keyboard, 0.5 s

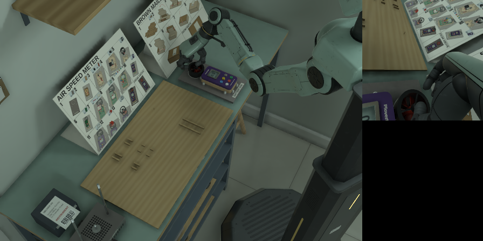R 28 1454 1344, 0 100 -1, -95 0 -32, 16, tips 22 32 129, 23 81 130, 8 52 89, -13 49 79. Base. Camera 2288, -1 81 59, 100 1 0

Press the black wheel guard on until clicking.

> a3 f9 s3
